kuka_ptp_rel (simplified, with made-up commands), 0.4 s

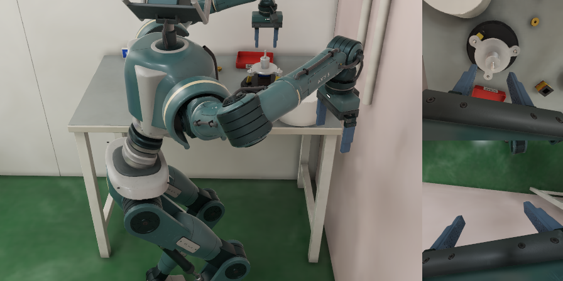R joints 3 118 17 113 124 -96 28, 331 -374 316, 0 0 -100, 0 100 0, 110. L joints 86 63 -70 90 88 -107 96, 475 389 205, 0 0 -100, -94 34 0, 56. Torso joints 296. Base. Camera -214 -1224 977, 23 79 -57, 96 -29 -2

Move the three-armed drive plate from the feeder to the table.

R: PTP_REL {A1 0.04, A2 -0.06, A3 -0.04, A4 0.02, A5 -0.04, A6 -0.01, A7 0.00}
L: PTP_REL {A1 -6.39, A2 1.23, A3 -1.34, A4 1.84, A5 -2.34, A6 7.03, A7 0.17}
